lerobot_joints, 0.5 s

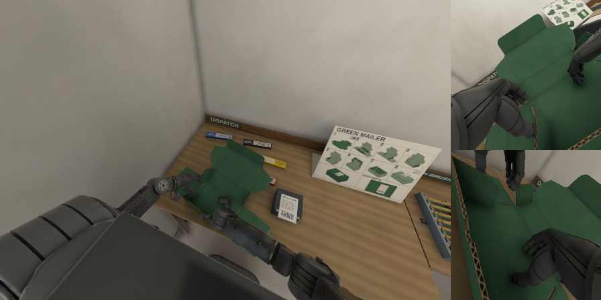R joints 25 -3 -85 71 -11 -61 74, 355 157 15, 0 4 -100, 95 31 1, 46, tips 13 10 105, 18 68 105, 4 69 105, -11 69 102, -23 71 92. L joints -24 33 4 100 66 -35 -30, 383 309 65, 13 -24 -96, -95 24 -19, 46, tips 11 -10 104, 18 -69 105, 3 -69 105, -10 -69 102, -23 -71 92. Torso joints 891. Base. Head 24 49. Camera 121 32 758, 60 26 -76, 40 -92 0
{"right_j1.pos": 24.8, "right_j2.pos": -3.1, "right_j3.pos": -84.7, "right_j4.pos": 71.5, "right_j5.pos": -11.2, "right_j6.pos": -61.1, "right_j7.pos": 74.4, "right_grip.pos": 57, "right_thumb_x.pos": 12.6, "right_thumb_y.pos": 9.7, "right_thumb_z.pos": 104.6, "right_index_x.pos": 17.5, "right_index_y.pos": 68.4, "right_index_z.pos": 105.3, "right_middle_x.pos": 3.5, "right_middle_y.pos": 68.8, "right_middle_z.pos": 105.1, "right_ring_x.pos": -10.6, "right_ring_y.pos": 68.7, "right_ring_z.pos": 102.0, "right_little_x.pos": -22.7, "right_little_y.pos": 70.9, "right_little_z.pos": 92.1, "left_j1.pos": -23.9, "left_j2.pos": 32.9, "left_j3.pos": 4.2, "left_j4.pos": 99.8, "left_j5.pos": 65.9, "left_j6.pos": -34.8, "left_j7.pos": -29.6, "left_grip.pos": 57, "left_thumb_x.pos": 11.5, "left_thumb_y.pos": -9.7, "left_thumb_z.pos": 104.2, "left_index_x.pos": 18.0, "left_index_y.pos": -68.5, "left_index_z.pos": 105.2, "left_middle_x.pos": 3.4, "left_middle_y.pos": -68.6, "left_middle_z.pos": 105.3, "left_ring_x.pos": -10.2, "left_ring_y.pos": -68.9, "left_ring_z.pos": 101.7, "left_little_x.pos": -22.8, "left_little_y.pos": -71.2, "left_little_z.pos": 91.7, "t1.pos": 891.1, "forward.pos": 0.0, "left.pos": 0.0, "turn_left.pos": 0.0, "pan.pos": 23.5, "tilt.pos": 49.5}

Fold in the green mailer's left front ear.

{"right_j1.pos": 24.3, "right_j2.pos": -3.4, "right_j3.pos": -85.0, "right_j4.pos": 69.9, "right_j5.pos": -12.4, "right_j6.pos": -59.9, "right_j7.pos": 75.5, "right_grip.pos": 39, "right_thumb_x.pos": 15.5, "right_thumb_y.pos": 13.3, "right_thumb_z.pos": 105.1, "right_index_x.pos": 17.5, "right_index_y.pos": 68.0, "right_index_z.pos": 105.3, "right_middle_x.pos": 4.3, "right_middle_y.pos": 68.4, "right_middle_z.pos": 106.3, "right_ring_x.pos": -10.5, "right_ring_y.pos": 68.4, "right_ring_z.pos": 102.0, "right_little_x.pos": -22.7, "right_little_y.pos": 70.3, "right_little_z.pos": 92.1, "left_j1.pos": -29.6, "left_j2.pos": 29.8, "left_j3.pos": 4.2, "left_j4.pos": 108.4, "left_j5.pos": 51.4, "left_j6.pos": -40.7, "left_j7.pos": -16.8, "left_grip.pos": 55, "left_thumb_x.pos": 14.9, "left_thumb_y.pos": -11.0, "left_thumb_z.pos": 104.2, "left_index_x.pos": 18.1, "left_index_y.pos": -68.3, "left_index_z.pos": 105.2, "left_middle_x.pos": 3.4, "left_middle_y.pos": -68.2, "left_middle_z.pos": 105.2, "left_ring_x.pos": -10.2, "left_ring_y.pos": -69.1, "left_ring_z.pos": 101.8, "left_little_x.pos": -22.7, "left_little_y.pos": -71.2, "left_little_z.pos": 91.7, "t1.pos": 890.4, "forward.pos": -0.1, "left.pos": 0.0, "turn_left.pos": 0.0, "pan.pos": 23.5, "tilt.pos": 49.5}
